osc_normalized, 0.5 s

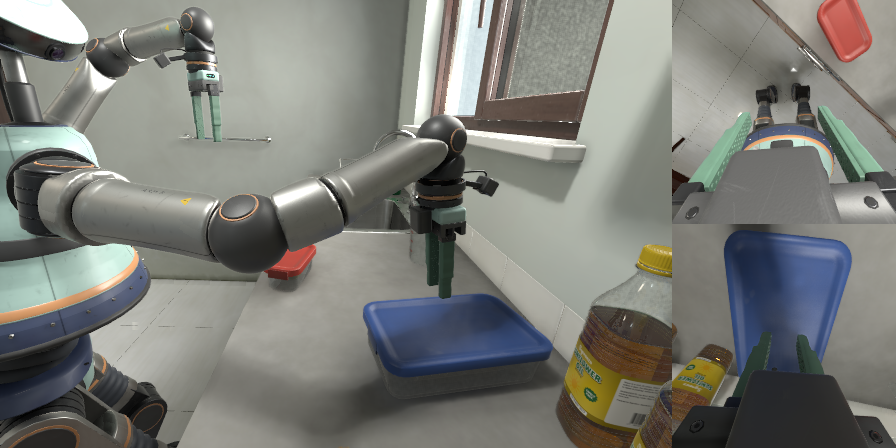R 455 -597 151, 9 -9 -99, 57 82 -2, 30. L 347 -25 352, 0 0 -100, 0 -100 0, 80. Camera 15 -791 404, 67 66 -33, 71 -71 3

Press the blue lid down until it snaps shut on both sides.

[-0.152, 0.132, 0.179, 0.002, 0.004, 0.001, -1.00, 0.000, 0.000, 0.000, 0.000, 0.000, 0.000, -1.00]
